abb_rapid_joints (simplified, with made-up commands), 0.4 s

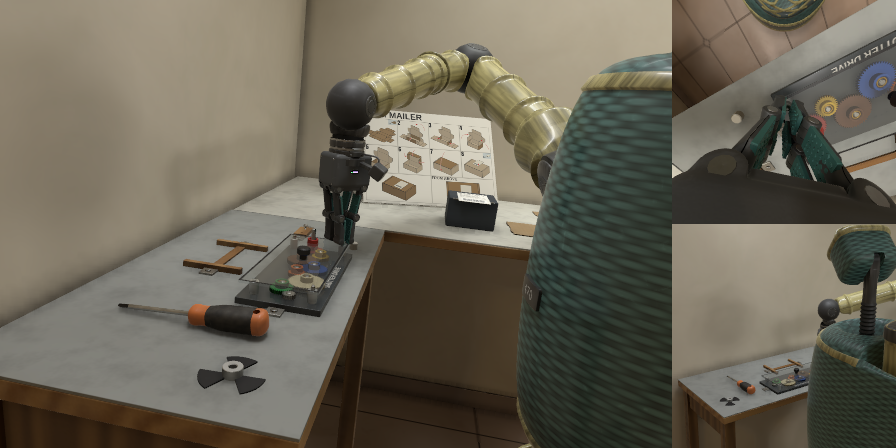R joints 151 66 35 141 -74 -76 111, 461 -293 50, 0 0 -100, 76 65 0, 8. Torso joints 450. Base. Camera 405 589 293, 7 -97 -25, -99 -9 9
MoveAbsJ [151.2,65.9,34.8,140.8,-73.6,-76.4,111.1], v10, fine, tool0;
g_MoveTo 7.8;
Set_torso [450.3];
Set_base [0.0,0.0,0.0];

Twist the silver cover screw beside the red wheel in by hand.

MoveAbsJ [155.0,65.3,30.6,141.8,-73.0,-75.3,155.1], v50, fine, tool0;
g_MoveTo 6.9;
